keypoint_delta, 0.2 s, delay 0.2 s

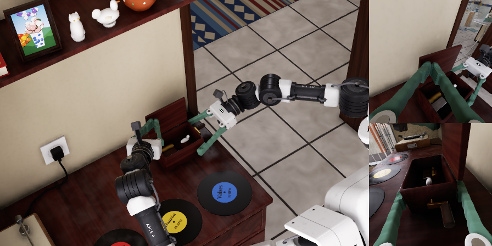R -79 1513 1310, -81 26 -53, -54 0 84, 109. L -192 1393 1276, 13 28 95, 99 0 -14, 0. Camera 2346, -5 74 67, 100 7 0

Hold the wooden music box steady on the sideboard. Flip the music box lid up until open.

R500501500490500516511500484 L500502494498499499498499499
